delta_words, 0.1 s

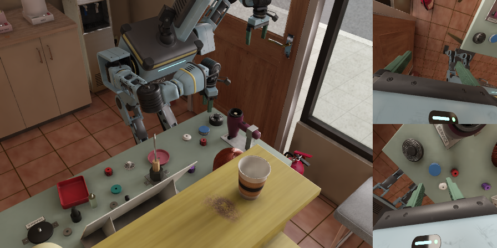R 114 935 1286, -1 100 1, 29 1 -96, 55. L 370 744 1615, 0 100 0, -77 0 -64, 110. Base. Camera 1900, 1 63 78, 100 -2 0

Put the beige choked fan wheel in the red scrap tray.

R right 33 up 33 near 11 cw 3 close 3 L right 0 B500500500
